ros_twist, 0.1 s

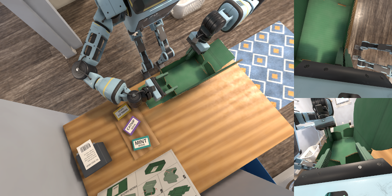R 510 -159 934, -1 99 -16, 100 2 0, 77. L 420 8 898, 1 -46 -89, -100 -1 -1, 3. Base. Camera 704 -348 1581, -26 6 -96, 49 87 -8

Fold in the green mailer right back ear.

right_twist: {linear: {x: -0.017, y: -0.001, z: -0.020}, angular: {x: 0.00, y: 0.00, z: 0.00}}
right_gripper: {position: 0.077}
left_twist: {linear: {x: 0.000, y: 0.000, z: 0.000}, angular: {x: 0.00, y: 0.00, z: 0.00}}
left_gripper: {position: 0.000}
cmd_vel: {linear: {x: 0.000, y: 0.000}, angular: {z: 0.00}}
